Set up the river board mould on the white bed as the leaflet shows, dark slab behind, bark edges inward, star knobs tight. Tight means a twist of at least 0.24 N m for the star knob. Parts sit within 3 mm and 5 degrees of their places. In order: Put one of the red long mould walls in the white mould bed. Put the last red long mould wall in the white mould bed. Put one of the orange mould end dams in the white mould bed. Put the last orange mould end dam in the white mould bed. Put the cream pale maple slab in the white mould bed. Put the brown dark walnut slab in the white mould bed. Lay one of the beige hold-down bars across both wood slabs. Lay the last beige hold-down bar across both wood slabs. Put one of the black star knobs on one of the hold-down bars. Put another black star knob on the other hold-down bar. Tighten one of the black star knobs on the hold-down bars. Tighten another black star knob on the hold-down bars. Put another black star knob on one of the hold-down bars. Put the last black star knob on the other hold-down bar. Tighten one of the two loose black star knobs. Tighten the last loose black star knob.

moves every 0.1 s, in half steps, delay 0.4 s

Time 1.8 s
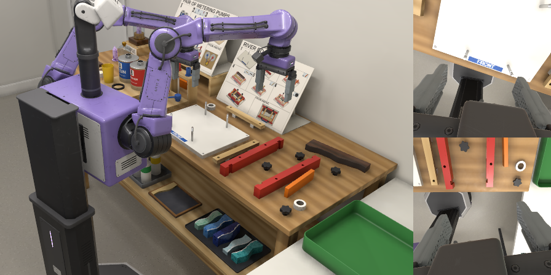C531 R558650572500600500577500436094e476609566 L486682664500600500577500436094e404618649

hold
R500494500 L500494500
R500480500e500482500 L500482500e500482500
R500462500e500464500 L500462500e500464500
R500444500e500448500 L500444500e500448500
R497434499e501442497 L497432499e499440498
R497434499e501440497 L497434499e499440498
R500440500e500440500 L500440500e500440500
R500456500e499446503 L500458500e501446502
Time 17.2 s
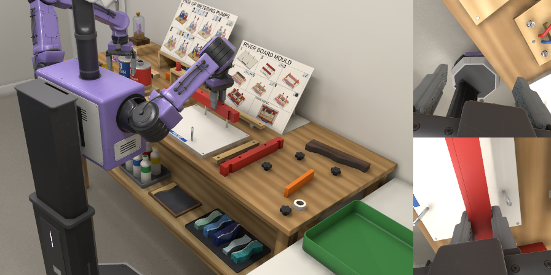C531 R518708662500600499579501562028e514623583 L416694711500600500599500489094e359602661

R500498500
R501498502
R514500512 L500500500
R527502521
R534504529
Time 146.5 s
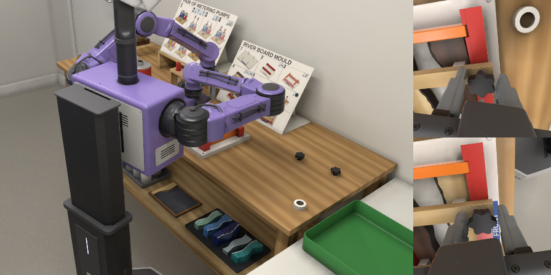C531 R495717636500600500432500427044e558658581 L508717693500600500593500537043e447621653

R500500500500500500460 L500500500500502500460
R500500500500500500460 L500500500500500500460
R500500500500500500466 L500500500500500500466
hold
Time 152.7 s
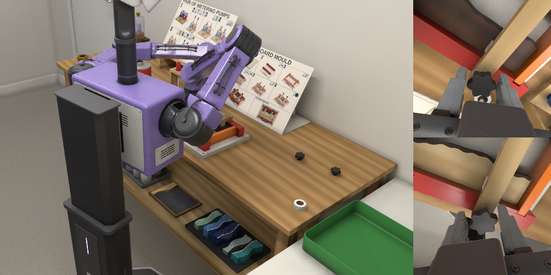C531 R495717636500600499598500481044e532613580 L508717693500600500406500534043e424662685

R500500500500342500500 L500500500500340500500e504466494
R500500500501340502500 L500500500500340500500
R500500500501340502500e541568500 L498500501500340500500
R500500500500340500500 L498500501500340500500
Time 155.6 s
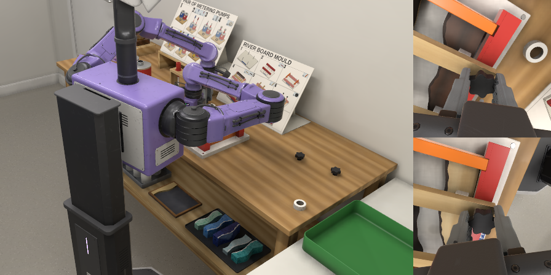C531 R495717637500600500459500409034e558664581 L508717693500600500555500584033e434629671

R500500500500642500500e499450498 L500500500500640500500
R500500500500654500500 L500502500500654500500
R500500500500660500500e495444498 L500502500500658500500e479544531
R499500498500662500500 L500502500500658500500
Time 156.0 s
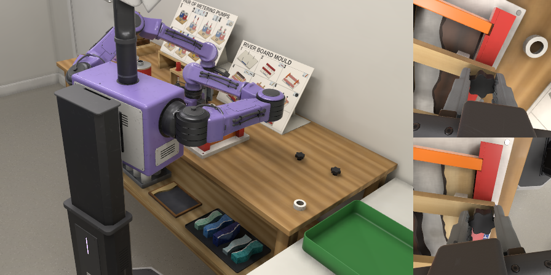C531 R495717637500600500443500418034e558663581 L508717693500600500568500573033e433630672

R499500498500662500500e487442501 L500502500500658500500
R499500498500662500500 L500502500500658500500
R499500498500662500500e485442500 L500502500500660500500e483544521
R499500498500662500500 L500502500500660500500
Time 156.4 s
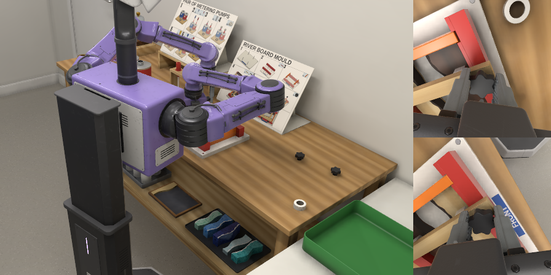C531 R495717637500600500401500483034e557655581 L508717693500600500600500502033e430635676

R499500498500662500500e478440501 L500502500498660501500e487546516
R499500498500660500500 L498502501500660500500
R499500498500660500500e471438499 L498502501500660500500e491546515
R499500498500662500500 L498502501500658500500
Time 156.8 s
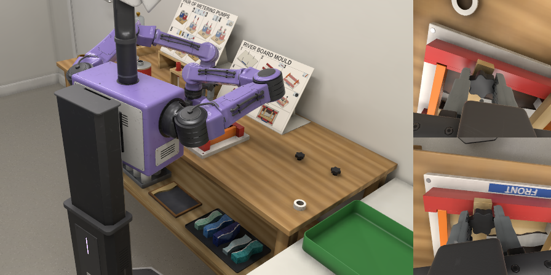C531 R495717637500600500422500563034e556645581 L508717693500600500569500427033e428641680

R499500498500662500500e463438501 L498502501500658500500e493544509
R499500498500662500500 L498502501500658500500
R500500500500662500500e454438500 L498502501500660500500e496542506
R498500501500662500500 L498502501500660500500
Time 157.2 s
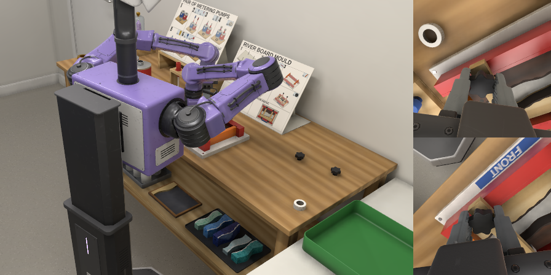C531 R495717637500600500496500600034e552636581 L508717693500600500492500400033e426648683

R498500501500662500500e444438500 L498502501500660500500e498542505
R500500500500660500500 L498502501500660500500
R500500500500660500500 L500502500500660500500e499542503
R500500500500662500500 L500502500500660500500
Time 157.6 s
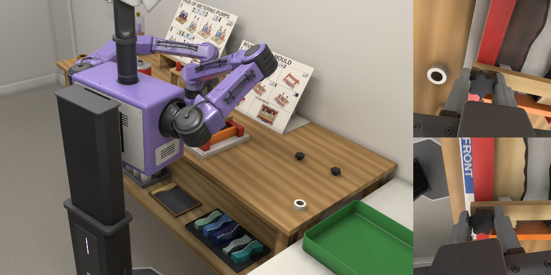C531 R495717636500600500572500569034e546626581 L508717693500600500421500439033e425654684

R500500500500662500500e423444498 L500502500500660500500e502540499
R500500500500662500500 L500502500500658500500
R500500500500662500500 L500502500500658500500e499538498
R500500500500662500500 L500502500500658500500
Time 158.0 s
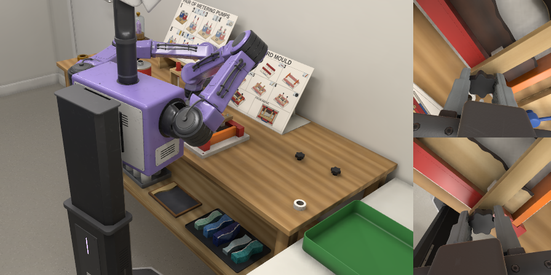C531 R495717636500600500600500492034e537616580 L508717693500600500402500518033e424660685

R500500500500662500500e411466497 L500502500500660500500e503538497
R500500500500660500500 L500502500500660500500
R500500500500660500500 L500502500500660500500e504540494
R500500500500636500500 L500502500500634500500
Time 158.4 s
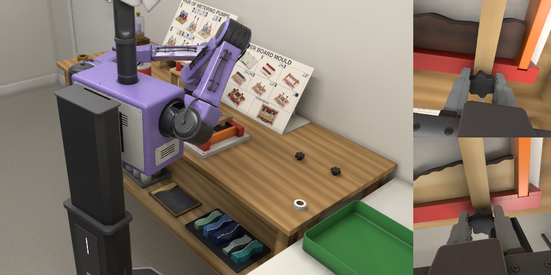C531 R495717637500600500559500419034e525608580 L508717693500600500448500585033e424665685

R500500500500590500500 L500502500500590500500
hold
R500500500500518500500
hold
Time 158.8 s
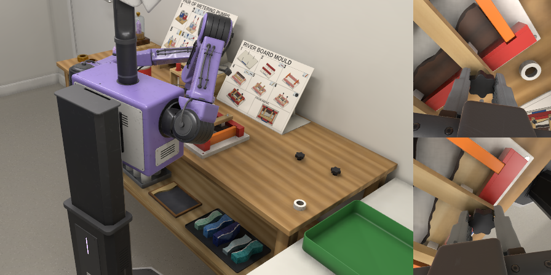C531 R495717637500600500479500402034e511603580 L508717693500600500528500596033e425670684

L500502500500502500500
hold
hold
R500500500500500500510 L500502500500500500510
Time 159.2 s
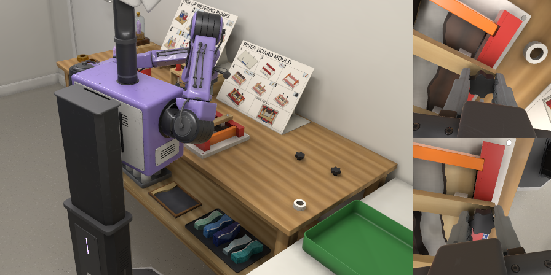C531 R495718637500600500452500413034e505602580 L508717693500600500554500584033e425673684

hold
L500500500
hold
R499500498500474500500 L500498500500476500500
R499500498500430500500e542508501 L500498500500430500500e499488503
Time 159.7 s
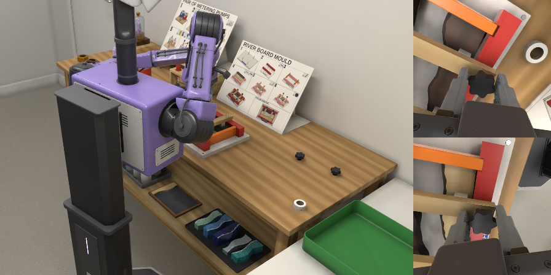C531 R495718637500600500451500413044e504602580 L508717693500600500555500584043e425673684

R499500498500386500500 L500500500500388500500
R500500500500360500500 L500500500500358500500e495476504
R501500502500348500500 L502500499500348500500
R501500502500344500500e593534503 L500498500500342500500
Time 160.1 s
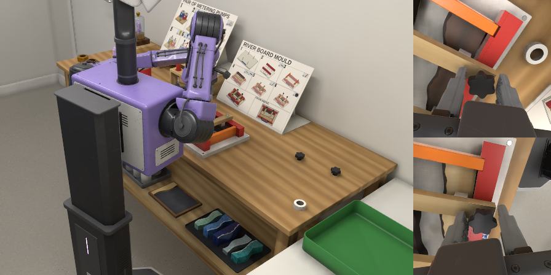C531 R495718637500600500456500410044e505602579 L508717693500600500550500586043e425673684

R501498502500342500500 L500500500500342500500
R500500500500342500500e594548501 L500498500500340500500e499466503
R502500499500342500500 L500500500500340500500
R502500499500342500500 L500500500500340500500e500466500
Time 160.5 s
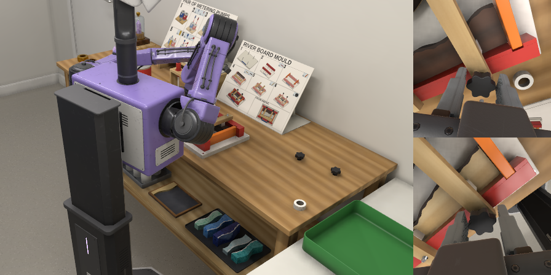C531 R495718636500600500525500403044e515604580 L508718693500600500482500598043e425669684

R503500501500342500500 L500500500500342500500
R501500502500342500500e574560501 L498498501500342500500e502466499
R501500502500342500500 L500498500500342500500
R500500500500342500500e564566503 L500498500500340500500e503468497
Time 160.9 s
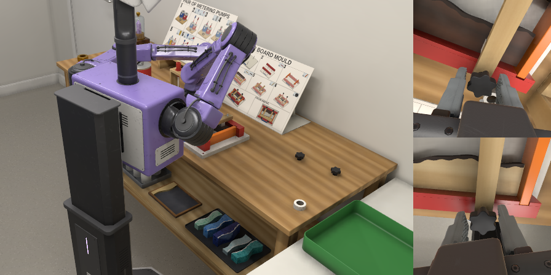C531 R495718636500600499589500454044e529610580 L508718693500600500415500552043e424664685

R500500500500342500500 L500500500500340500500
R500500500501342502500 L500500500500340500500e508466494
R500500500500342500500 L500500500500340500500
R500500500500342500500e541568500 L499500498498340501500e507464491
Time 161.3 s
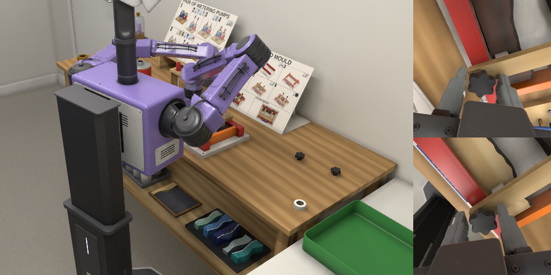C531 R495717637500600499594500535044e540619581 L508717693500600500404500472043e424658685

R500500500500340500500 L500498500498340501500
R500500500500340500500 L498498501500342500500e509464490
R500500500500340500500 L498498501500342500500
R500500500500342500500e526564500 L500500500500342500500e510462487
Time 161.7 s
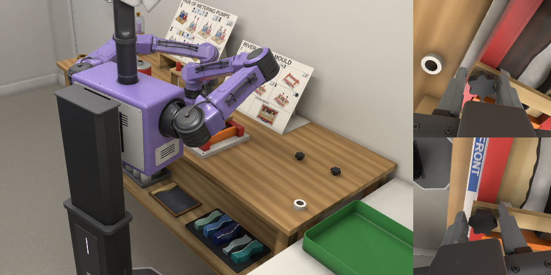C531 R495717637500600500537500593044e548629581 L508718693500600500457501410043e425653684

R500500500501342502500 L500500500500340500500
R500500500501342502500e521566498 L500500500500340500500e513462484
R502502499501342502500 L500498500500340500500
R502502499500340500500e514562498 L500498500500340500500e513462479
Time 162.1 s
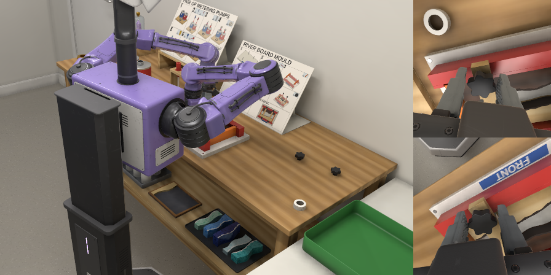C531 R495717637500600500455501590044e553639581 L508718693500600500538500407043e426647682

R500500500502340499500 L500498500500342500500
R500500500502340499500e509562501 L498500501500342500500e518462475
R500500500500342500500 L498500501500342500500
R500500500500342500500e504562500 L498500501500340500500e520462472
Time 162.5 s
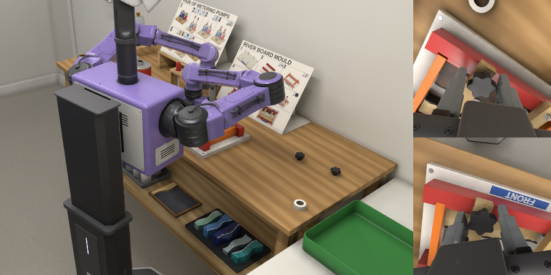C531 R495717636500600500404500527044e556648581 L508718693500600500594500466043e428640680

R500500500500366500500 L500498500500366500500
R500500500500410500500 L501498502502410499500
hold
hold
